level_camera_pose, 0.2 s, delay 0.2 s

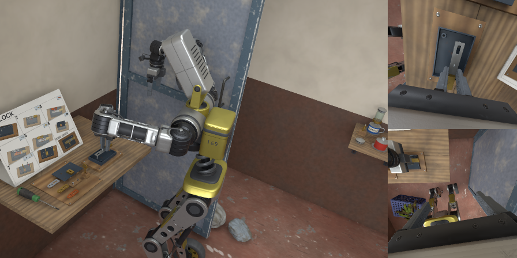R -74 853 1693, 0 100 0, 28 0 96, 110. L -277 1130 1541, 0 100 0, -88 0 47, 18. Base. Camera 2005, 8 53 85, 99 -14 0
R481713673500600500528500596110 L431783635500600500412500547018 B500500500

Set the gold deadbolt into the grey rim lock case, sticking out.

L431785635500600500412500547000
